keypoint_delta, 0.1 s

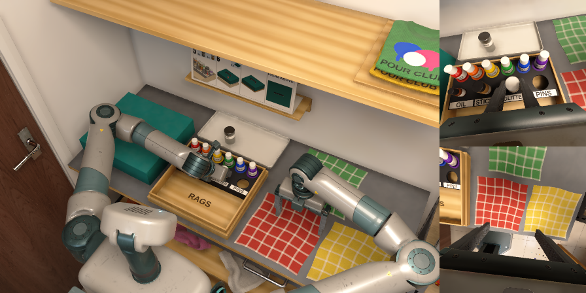R 161 1209 700, 0 100 0, 86 0 -51, 128. L -78 1339 996, 29 82 49, 86 0 -51, 37. Base. Camera 1404, -5 77 64, 100 7 0

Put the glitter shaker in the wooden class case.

R500500500 L500500499517500491484500510 B500500500
